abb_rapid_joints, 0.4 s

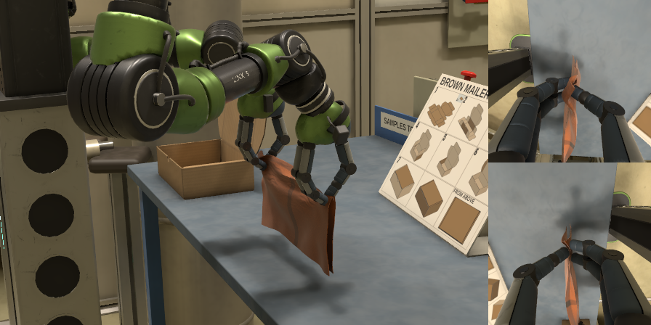R joints -33 -29 126 -24 -64 -141, 313 -116 158, 0 0 -100, -100 2 0, 0, tips 0 -9 143, 12 8 144, -12 8 144. L joints -27 -31 127 -19 -60 -149, 314 136 157, 0 0 -100, 100 -1 0, 0, tips 0 6 142, 12 -6 144, -12 -6 145. Torso joints 784. Base. Camera -264 -1239 536, 35 90 -25, 93 -37 -4
T_ROB_R: MoveAbsJ [-33.2,-29.4,125.9,-23.7,-63.6,-141.4], vmax, fine, tool0;
T_ROB_R: g_MoveTo 0.0;
T_ROB_R: Set_thumb [0.0,-8.8,142.5];
T_ROB_R: Set_index [11.5,7.7,144.2];
T_ROB_R: Set_middle [-11.5,7.7,144.4];
T_ROB_L: MoveAbsJ [-27.1,-31.0,126.6,-19.1,-60.2,-149.5], vmax, fine, tool0;
T_ROB_L: g_MoveTo 0.0;
T_ROB_L: Set_thumb [0.0,6.3,141.5];
T_ROB_L: Set_index [11.5,-5.6,144.0];
T_ROB_L: Set_middle [-11.5,-5.7,144.5];
Set_torso [783.8];
Set_base [0.0,0.0,0.0];

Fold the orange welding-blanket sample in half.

T_ROB_R: MoveAbsJ [-28.5,-24.1,119.2,-19.1,-63.7,-147.2], vmax, fine, tool0;
T_ROB_R: Set_thumb [0.0,4.9,136.1];
T_ROB_R: Set_index [11.5,-3.2,139.2];
T_ROB_R: Set_middle [-11.5,-3.1,139.9];
T_ROB_L: MoveAbsJ [-23.7,-25.8,120.5,-15.8,-60.7,-153.8], vmax, fine, tool0;
T_ROB_L: Set_thumb [0.0,-5.0,136.0];
T_ROB_L: Set_index [11.5,3.9,139.7];
T_ROB_L: Set_middle [-11.5,4.7,140.0];
